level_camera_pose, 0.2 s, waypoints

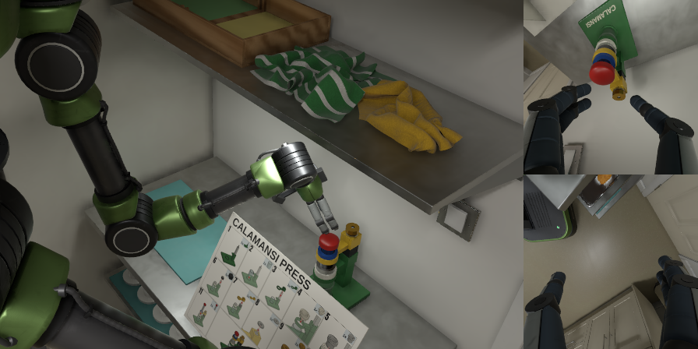R 244 975 393, 0 100 0, 100 0 7, 126, tips 0 -75 146, 12 74 147, -12 74 147. L 180 814 947, 46 89 5, -13 1 99, 55, tips 0 36 145, 12 -35 147, -12 -35 147. Base. Camera 1088, 2 59 80, 100 -4 0
R561744348500600500600500507126t500500500i500500500m500500500 L545703487546589505487501599055t500500500i500500500m500500500 B500500500

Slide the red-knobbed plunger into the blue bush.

L537703498544590502496500600060t500504500i500496500m500495500
